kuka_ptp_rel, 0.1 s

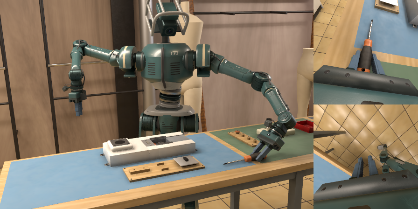R joints 38 111 -60 127 -88 64 114, 262 -447 136, 1 0 -100, -100 6 -1, 16. L joints 41 66 -62 57 135 -62 81, 478 453 16, 33 -63 -70, -88 -47 1, 33. Torso joints 456. Base. Camera 1797 281 556, -96 -19 -23, -18 98 -3

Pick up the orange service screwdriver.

R: PTP_REL {A1 0.02, A2 0.09, A3 -0.08, A4 0.01, A5 0.04, A6 -0.10, A7 -0.09}
L: PTP_REL {A1 0.38, A2 1.88, A3 0.20, A4 3.48, A5 -0.79, A6 0.85, A7 1.56}
L: GRIP(0.5)
